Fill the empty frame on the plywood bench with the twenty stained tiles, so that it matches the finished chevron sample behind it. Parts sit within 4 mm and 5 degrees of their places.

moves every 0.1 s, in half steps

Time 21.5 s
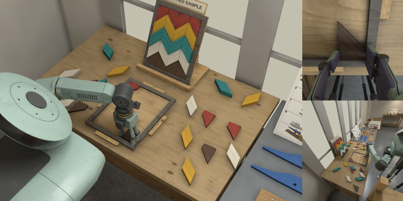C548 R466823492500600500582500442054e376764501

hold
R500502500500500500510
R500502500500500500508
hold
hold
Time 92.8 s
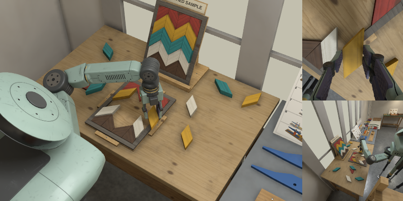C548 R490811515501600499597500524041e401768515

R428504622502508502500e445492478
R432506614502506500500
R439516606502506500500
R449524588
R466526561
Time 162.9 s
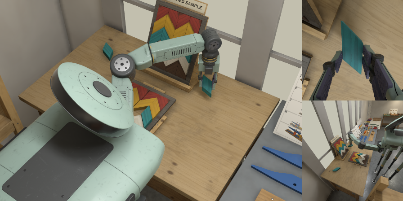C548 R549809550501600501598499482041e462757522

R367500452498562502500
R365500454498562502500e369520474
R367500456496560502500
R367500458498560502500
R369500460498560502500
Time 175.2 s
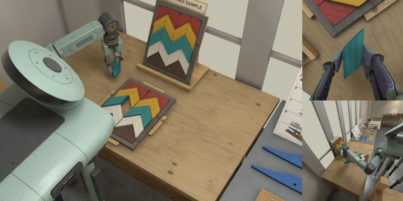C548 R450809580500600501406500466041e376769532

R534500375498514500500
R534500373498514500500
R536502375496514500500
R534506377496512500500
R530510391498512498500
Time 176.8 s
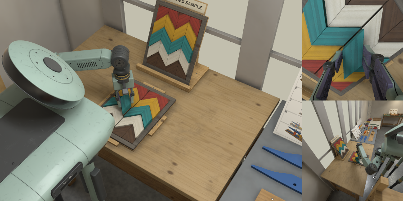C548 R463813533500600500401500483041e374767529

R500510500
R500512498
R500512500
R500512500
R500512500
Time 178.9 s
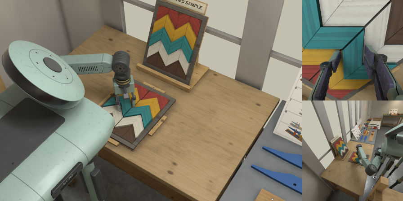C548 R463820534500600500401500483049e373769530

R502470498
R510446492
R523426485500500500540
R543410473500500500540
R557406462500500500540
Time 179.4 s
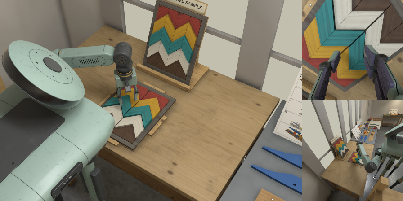C548 R467805531500600500401500483054e379761531

R561416458500500500540e566430510
R557432462500500500540e566452516
R543456471498500500540e555480522
R529478481498500500540e537502523
R512492492498500500533e518506515
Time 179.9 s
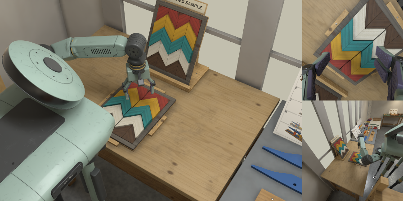C548 R480790522500600500402500483096e393751535

R504498498
R500502500
hold
hold
hold
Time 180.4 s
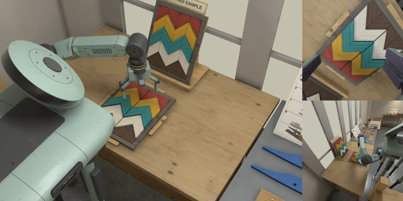C548 R480790522500600500401500483120e394751536

hold
hold
hold
hold
hold
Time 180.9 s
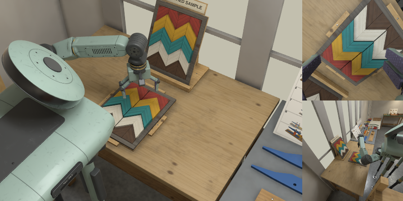C548 R480790522500600500401500483120e394751536

done
